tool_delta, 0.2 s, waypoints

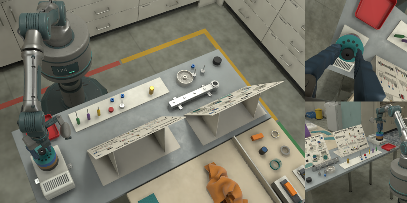R -331 1261 482, 0 100 0, 76 0 65, 43. Base. Camera 1444, 8 86 50, 100 -9 0

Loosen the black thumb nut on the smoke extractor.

R489497500500500560500
